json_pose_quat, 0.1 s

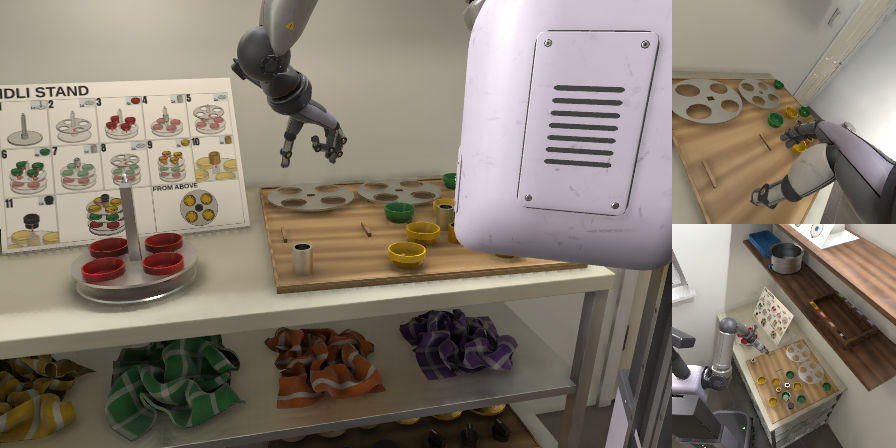R 389 -342 170, 22 -20 -96, -67 -74 0, 68, tips 12 -1 105, 20 80 105, 5 80 106, -8 34 55. Base. Camera 91 471 384, 28 -89 -35, -95 -30 0
{"arm": {"position": [0.389, -0.342, 0.170], "rotation": [0.053, 0.923, -0.357, 0.138], "gripper": 0.068, "thumb": [0.012, -0.001, 0.105], "index": [0.020, 0.080, 0.105], "middle": [0.005, 0.080, 0.106], "ring": [-0.008, 0.034, 0.055]}, "base": [0.000, 0.000, 0.000]}

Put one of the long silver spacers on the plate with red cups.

{"arm": {"position": [0.322, -0.400, 0.150], "rotation": [0.101, 0.831, -0.524, 0.155], "middle": [0.005, 0.079, 0.106]}}
